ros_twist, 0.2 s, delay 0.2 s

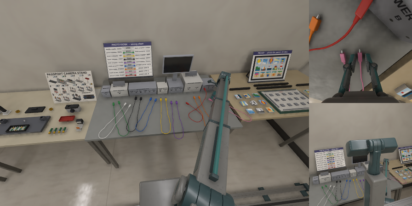R 799 -471 871, 3 2 -100, 62 -78 0, 26. Base. Camera 34 162 1659, 68 -7 -73, -10 -100 0

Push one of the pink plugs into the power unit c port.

twist: {linear: {x: 0.000, y: 0.000, z: 0.000}, angular: {x: 0.00, y: 0.00, z: 0.00}}
gripper: {position: 0.000}
cmd_vel: {linear: {x: 0.000, y: 0.000}, angular: {z: 0.00}}
